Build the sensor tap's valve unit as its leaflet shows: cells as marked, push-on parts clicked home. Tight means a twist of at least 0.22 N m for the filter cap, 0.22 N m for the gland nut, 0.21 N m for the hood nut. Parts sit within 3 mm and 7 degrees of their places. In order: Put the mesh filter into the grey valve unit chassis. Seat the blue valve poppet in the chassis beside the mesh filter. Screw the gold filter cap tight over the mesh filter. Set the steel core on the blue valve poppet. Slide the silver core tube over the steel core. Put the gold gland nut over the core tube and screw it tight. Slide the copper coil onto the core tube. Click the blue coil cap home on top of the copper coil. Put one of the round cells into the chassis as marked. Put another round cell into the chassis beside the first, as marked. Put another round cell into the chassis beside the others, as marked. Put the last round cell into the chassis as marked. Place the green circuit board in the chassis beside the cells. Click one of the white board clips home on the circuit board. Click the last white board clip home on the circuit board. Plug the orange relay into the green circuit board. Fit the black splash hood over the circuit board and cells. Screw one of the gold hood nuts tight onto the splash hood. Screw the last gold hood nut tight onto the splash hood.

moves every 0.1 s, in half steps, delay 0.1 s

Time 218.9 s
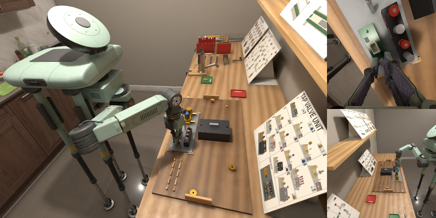C537 R495670406500600500575500434010e416613362

R500518500
hold
R500514500
R500510500
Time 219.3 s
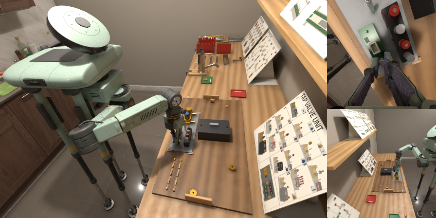C537 R495670406500600500575500434010e416613362

R500504500
R500500500
R500498500
hold
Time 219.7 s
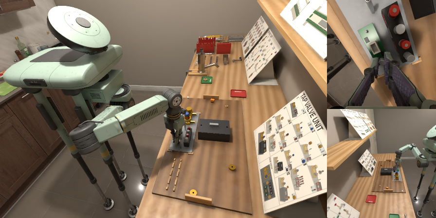C537 R495670406500600500575500434010e416613362

hold
R500496500500500500510
hold
hold
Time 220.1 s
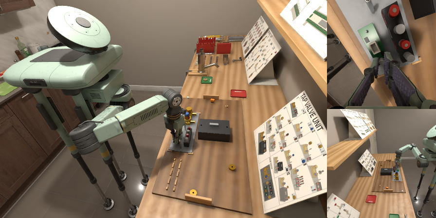C537 R495670406500600500575500434015e416613362

R500500500
R500492500
R500470500
R503448512500498500509
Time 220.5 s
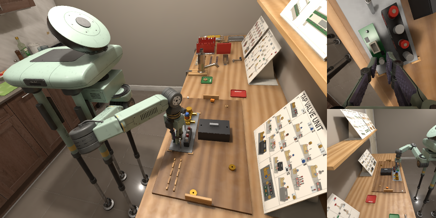C537 R495667406500600500575500434020e416612363

R510432539500494500500
R520432571500490500500
R527446603500486500500e598476509
R531468622500484500500e623488512
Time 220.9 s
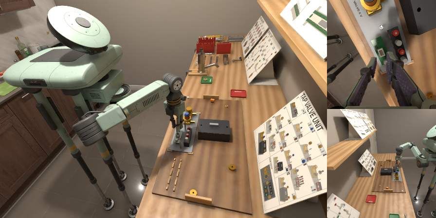C537 R498653420500600500579500439028e428604365

R534486628500482500500e642498520
R535494632500482500500e650504533
R535502634502482500500e651510547
R533510632502482500500e644512561
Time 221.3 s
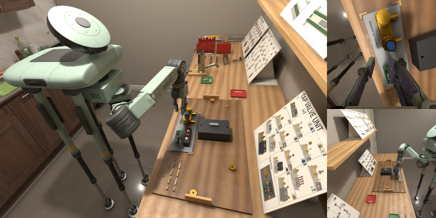C537 R505652447500600499587500450030e458604372

R533512634502482500500e641514576
R536514635502482500500e626504589
R535514632502482500500e609502597
R535516632502482500500e609520605
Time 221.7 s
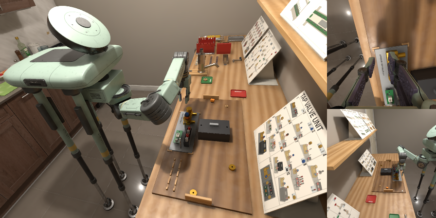C537 R513654475499600499592500462030e485605391

R532520630502482500500e595522608
R531534624502484498500e578520606
R529558604502486498500e558524588
R522574581502488498500
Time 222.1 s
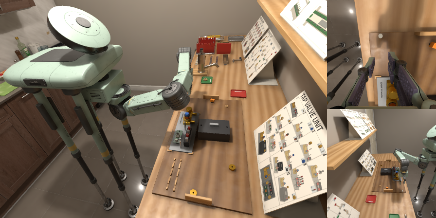C537 R519661501499600499596500473030e503609413

R515566548
R509544523
R504522507502498500500
R500508500502498500500
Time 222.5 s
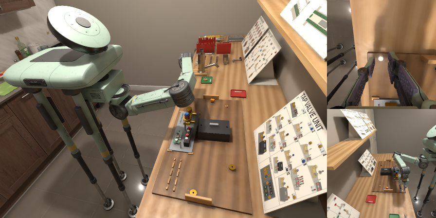C537 R521671508499600499597500476030e507614419

hold
hold
R500508500
R500518500
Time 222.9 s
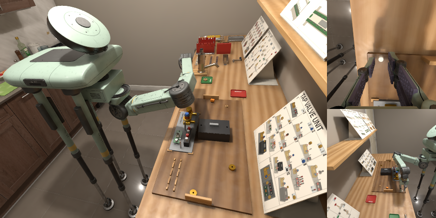C537 R521672507500600500597500477030e506614418

R500522500
R498518498
R498510498
hold
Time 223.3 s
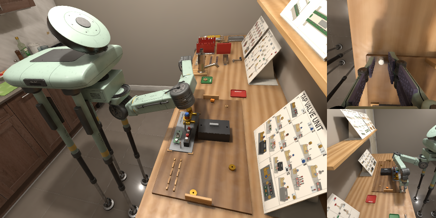C537 R520675507500600500597500477030e507616418

hold
R500500500500500500477
hold
hold
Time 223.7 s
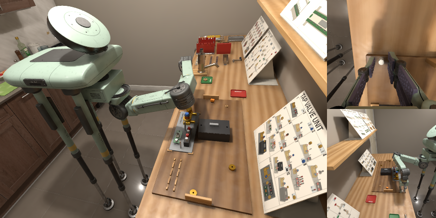C537 R520675507500600500597500477023e507616418

hold
hold
hold
hold
